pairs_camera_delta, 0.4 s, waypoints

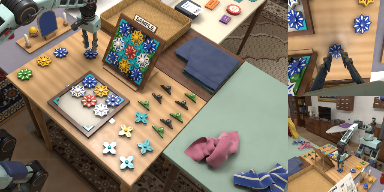R -270 -252 1506, -9 59 80, -86 -45 23, 36. Base. Camera 1142, 9 -60 -80

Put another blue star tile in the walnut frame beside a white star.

position x=-2 y=+17 z=+21 | base forward=+0 left=+0 turn_left=+0.0
